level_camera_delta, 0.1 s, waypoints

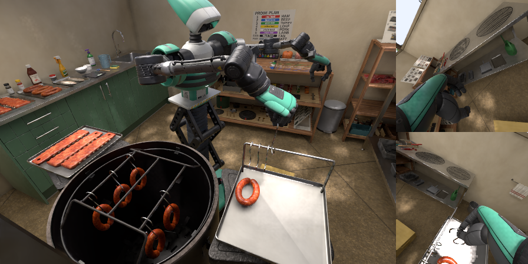R 211 312 490, 12 96 24, 93 -2 -38, 0, tips 15 43 124, 16 52 125, 6 44 65, -10 42 58, -22 41 53. L 584 374 974, 15 98 11, -99 14 8, 31, tips 15 -24 125, 24 -70 125, 6 -70 125, -10 -40 66, -21 -39 60. Base. Camera 1566, -3 56 83, 100 6 0

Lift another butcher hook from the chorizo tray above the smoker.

R493486515497494500500t501508497i501494498m500500500r500500500l500501499 L500501499500500500501t500500500i500499500m500500500r500499500l500500500 B500500500
